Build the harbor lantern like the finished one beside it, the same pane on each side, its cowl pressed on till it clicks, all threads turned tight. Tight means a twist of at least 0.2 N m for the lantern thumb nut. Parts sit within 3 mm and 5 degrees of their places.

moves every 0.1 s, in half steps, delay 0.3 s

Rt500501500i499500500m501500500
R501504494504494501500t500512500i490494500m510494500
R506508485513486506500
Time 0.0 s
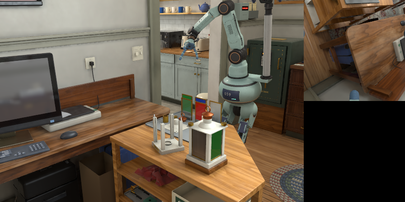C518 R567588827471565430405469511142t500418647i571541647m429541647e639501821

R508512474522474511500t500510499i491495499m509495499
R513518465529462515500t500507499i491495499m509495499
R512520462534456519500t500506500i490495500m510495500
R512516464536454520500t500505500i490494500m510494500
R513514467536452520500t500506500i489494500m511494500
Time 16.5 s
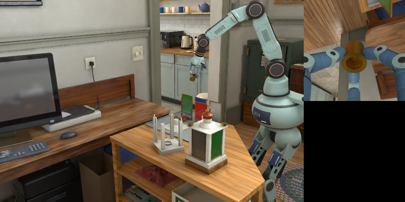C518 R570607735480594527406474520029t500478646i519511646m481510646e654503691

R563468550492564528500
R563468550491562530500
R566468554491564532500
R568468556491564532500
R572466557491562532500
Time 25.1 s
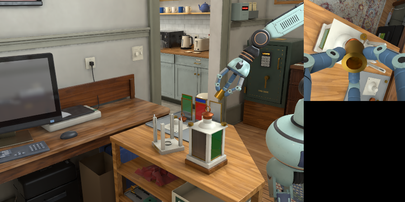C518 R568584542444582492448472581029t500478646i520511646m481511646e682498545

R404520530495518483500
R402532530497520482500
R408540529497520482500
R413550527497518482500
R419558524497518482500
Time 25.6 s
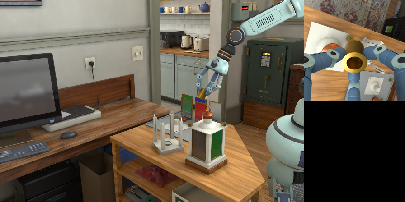C518 R546586549455589495455482587029t500478646i520511646m481511646e652502546

R434564519498516486500
R452562514500514490500
R471548509499510494500
R483534505500504498500
R494516503
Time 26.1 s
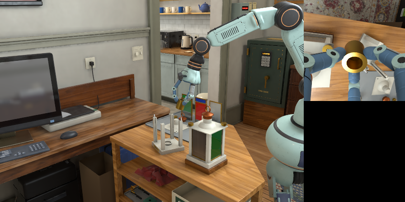C518 R527600555469595499466491594029t500478646i520511646m481511646e628512548

R500504500
hold
hold
R498506511500504498500
R494514525499506496500
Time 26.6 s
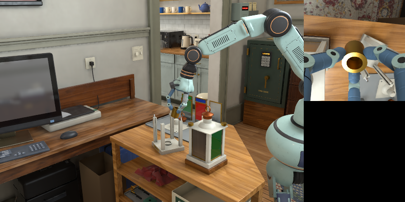C518 R522608557472596500470492595029t500478646i520511646m481511646e621517549

R489522542497510492500
R485526557496516490500
R482534574496524487500
R481538582495530483500
R479542584495532481500
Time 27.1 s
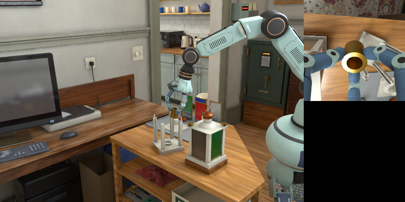C518 R521610562475597500474494596029t500478646i520511646m481511646e618520552

R479546582497532482500
R482552574497528484500
R486556563500524486500
R489552544500518490500
R492544528501512494500
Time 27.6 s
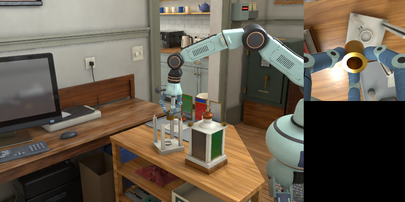C518 R516622585492600500503500600029t500478646i520511646m481511646e601539566

R498534512499506496500
R498526502500502500500
R500514500
hold
hold
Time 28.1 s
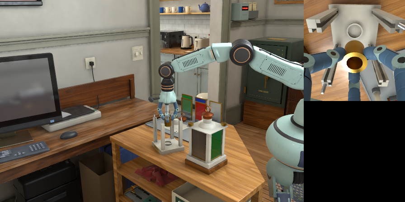C518 R514635594500600500515500599029t500478646i520511646m481511646e595550571

hold
R500512498500500502500
R500528498499500504500
R500544500499500504500
R500552500
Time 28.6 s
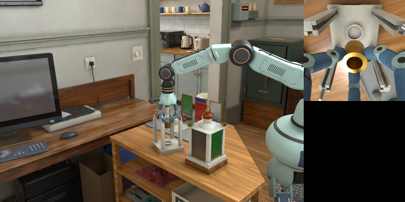C518 R514636594499600500515500599029t500478646i520511646m481511646e595550571

R498558500500500502500
R500560500
R500548500
R502534500
R500516500
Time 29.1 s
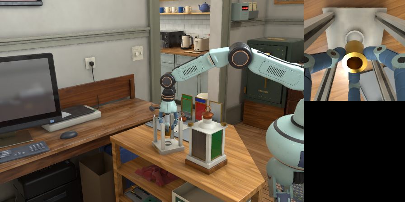C518 R514648594497600500515501599029t500478646i520511646m481511646e593553571

hold
R500500500t499515493i481491490m521489488
hold
hold
R500500502
R498502502
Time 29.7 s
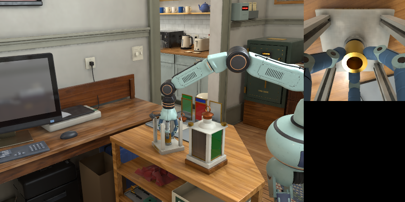C518 R514656594497600500515501599029t500478646i520511646m481511646e592557571

R498506500
R500510500
R500510500
R500508500
R500504500
hold
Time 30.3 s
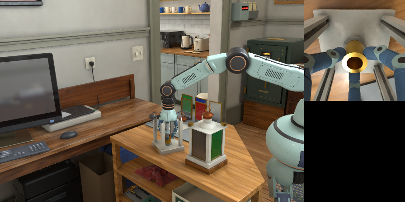C518 R514658594497600500515501599029t500478646i520511646m481511646e591558572

R500500500
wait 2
R500502500
R500504500t499511495i486493493m515491492
R500504500t500504499i495498498m505497498
Rt500499500i501500500m499500500
Rt500497500i503501500m498501500
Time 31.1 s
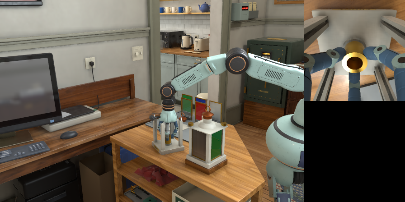C518 R514659594497600500515501599029t500478646i520512646m481511646e591559572

Rt500497500i503501500m498501500
Rm498501500
Ri501501500m498501500
Rt500499500m498501500
R500498500t500498500
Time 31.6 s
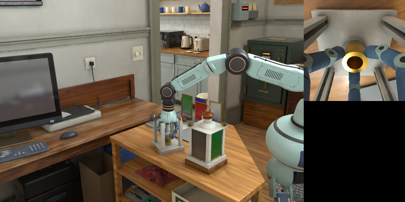C518 R514659594497600500515501599034t500475646i523513647m479512646e591559572

R500484500
R500466500
R500442500
R500426500
R500418500
R500418500t500504500i496498500m504498500
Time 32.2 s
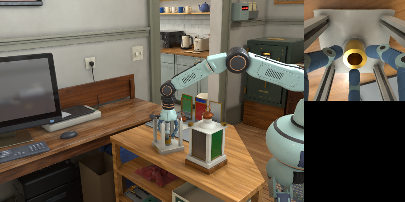C518 R514654594497600500515501599039t500472646i524514647m476514647e593555571

R502432502
R507446503500502500500t500504500
R524460512502506502500t500503499i495497498m505497498
R545468527505508505500t500499500i499499500m501499500
R569470539506512509500t500505498i492495497m508495497
